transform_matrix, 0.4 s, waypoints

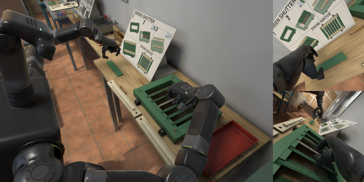R 616 -43 36, 0 37 -93, 0 93 37, 15, tips 15 32 124, 23 62 125, 6 62 125, -10 40 66, -21 39 59. L 506 399 82, 0 0 -100, -100 -1 0, 29, tips 16 -17 114, 15 -78 116, 6 -44 74, -10 -40 66, -21 -39 59. Base. Camera 222 -463 592, 34 67 -66, 87 -49 -5
right matrix: -1.000 -0.004 0.000 0.616 -0.004 0.928 0.371 -0.043 -0.002 0.371 -0.928 0.036; gripper: 0.015; thumb: 0.015 0.032 0.124; index: 0.023 0.062 0.125; middle: 0.006 0.062 0.125; ring: -0.010 0.040 0.066; little: -0.021 0.039 0.059
left matrix: 0.011 -1.000 0.000 0.506 -1.000 -0.011 -0.004 0.399 0.004 0.000 -1.000 0.082; gripper: 0.029; thumb: 0.016 -0.017 0.114; index: 0.015 -0.078 0.116; middle: 0.006 -0.044 0.074; ring: -0.010 -0.040 0.066; little: -0.021 -0.039 0.059
base: 0.000 0.000 0.000

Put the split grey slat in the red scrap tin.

right matrix: -1.000 -0.004 0.001 0.616 -0.004 0.928 0.373 -0.043 -0.002 0.373 -0.928 0.036; gripper: 0.011; thumb: 0.015 0.035 0.124; index: 0.023 0.060 0.125; middle: 0.006 0.059 0.125; ring: -0.010 0.040 0.067
left gripper: 0.033; thumb: 0.016 -0.014 0.108; index: 0.016 -0.080 0.109; middle: 0.006 -0.044 0.075; ring: -0.010 -0.040 0.067; little: -0.021 -0.039 0.060
